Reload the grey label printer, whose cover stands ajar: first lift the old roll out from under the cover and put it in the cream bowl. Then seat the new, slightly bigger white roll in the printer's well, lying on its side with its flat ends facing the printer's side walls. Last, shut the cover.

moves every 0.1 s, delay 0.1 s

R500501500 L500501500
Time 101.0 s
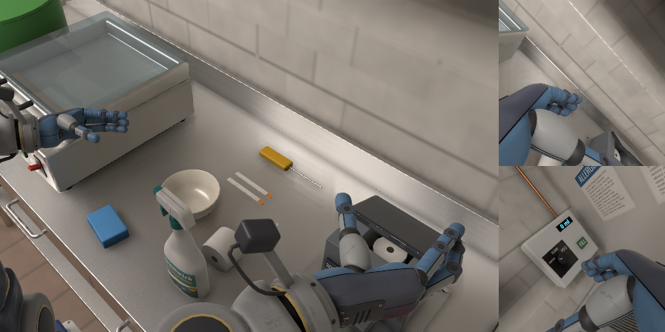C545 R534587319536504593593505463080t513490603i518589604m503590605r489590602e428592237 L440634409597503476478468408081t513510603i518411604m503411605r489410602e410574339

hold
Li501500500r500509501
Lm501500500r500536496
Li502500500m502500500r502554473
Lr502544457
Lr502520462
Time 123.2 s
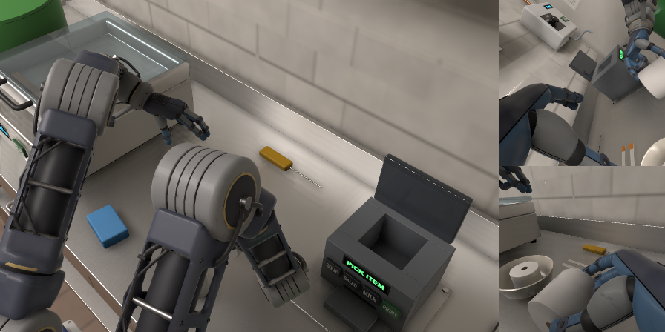C545 R496696405434559547553493584041t510503605i512575606m505538553r491535547e486599339 L464677451542590486414544528081t513511603i520411604m505410606r491466556e437610397

R527453499496513500500t504521499m500500499r500501500
R528453499495513499500
R529455499494514499500
R531461497494516499500
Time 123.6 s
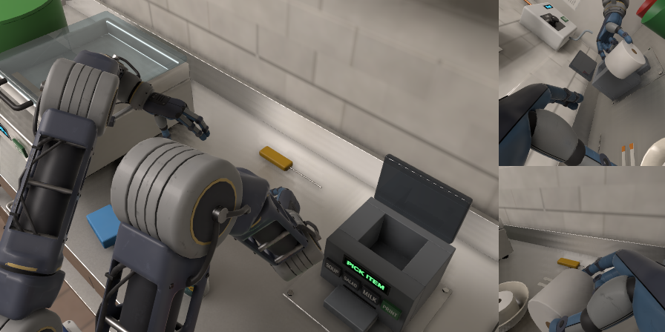C545 R508676406444563554569498573041t512503605i512575606m505538552r491536547e481586323 L464677451542590486414544528081t513511603i520411604m505410606r491466556e437610397

R532471495494517499500
R531481494494518499500
R530490493494518500500
R530496492494518500500e495498498
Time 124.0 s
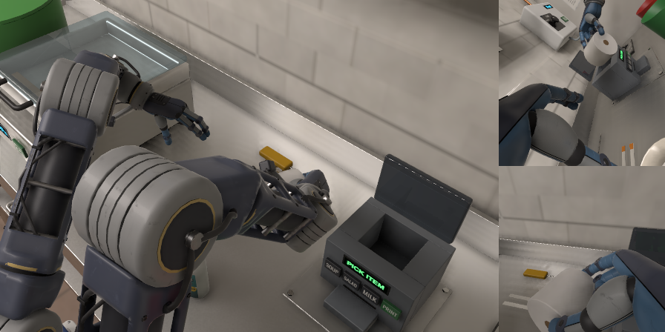C545 R523665404460568561585503552041t512503605i512575606m505538552r491536547e478582315 L464677451542590486414544528081t513511603i520411604m505410606r491466556e437610397

R530499491493518499500
R529501492493518499500
R529501492494518499500
R529501492493518499500
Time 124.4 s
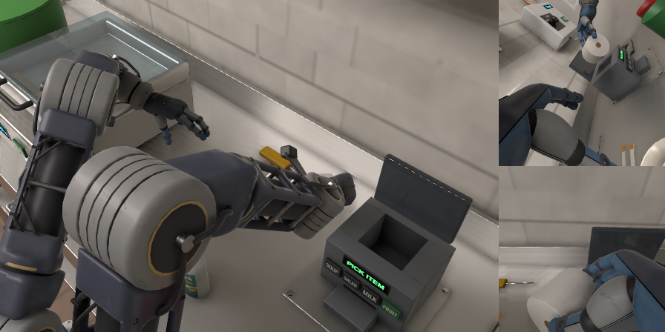C545 R536665401477575562596507527041t512503605i512575606m505538552r491536547e478582316 L464677451542590487414544528081t513511603i520411604m505410606r491466556e437610397

R529501492493518499500
R531500492494518499500e523503494
R529501492494518500500
R530500491493518499500
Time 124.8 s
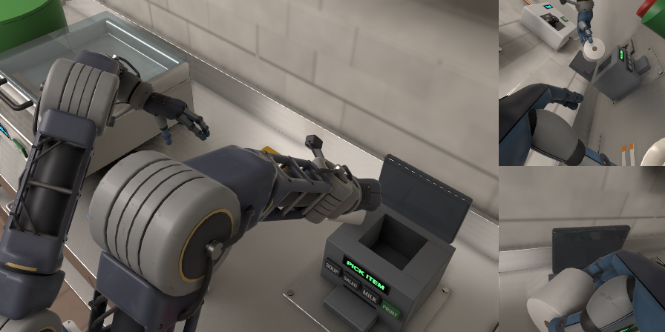C545 R550666398494581559600507500041t512503605i512575606m505538552r491536547e486583314 L464677451542590487414544528081t513511603i520411604m505410606r491466556e437610397

R528501492493517499500
R529503493494518500500
R528505494494518500500
R524510497493518499500
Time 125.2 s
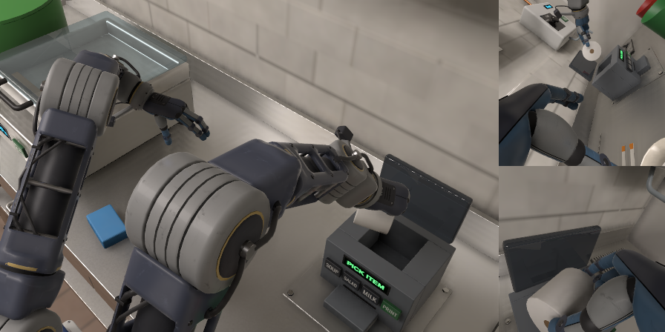C545 R563667394509586550596506473041t512503605i512575606m505538552r491536547e491588320 L464677451542590487414544528081t513511603i520411604m505410606r491466556e437610397

R518517501493517499500
R512520504495515499500
R507519504496512499500
R503513503497507499500
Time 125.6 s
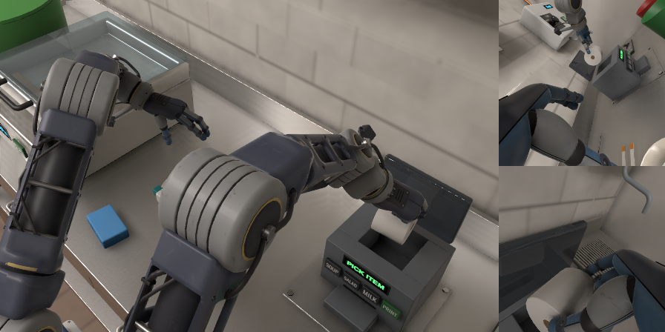C545 R571674395520590538587501451041t513503605i512575606m505538552r491536547e495596331 L464677451542590487414544528081t513511603i520411604m505410606r491466556e437610397

R501506501
R500501499500501500500
hold
hold
